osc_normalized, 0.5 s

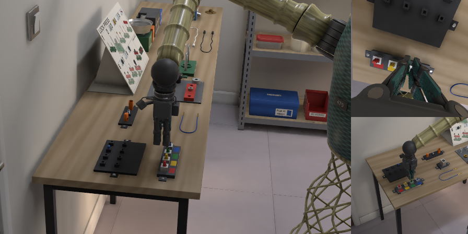R 695 -231 72, 0 -1 -100, -47 -88 0, 8. Base. Camera 1312 1313 962, -35 -83 -44, -93 37 5

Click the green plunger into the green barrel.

[-0.014, 0.003, -0.070, 0.000, 0.000, 0.000, 0.90, 0.000, 0.000, 0.000]
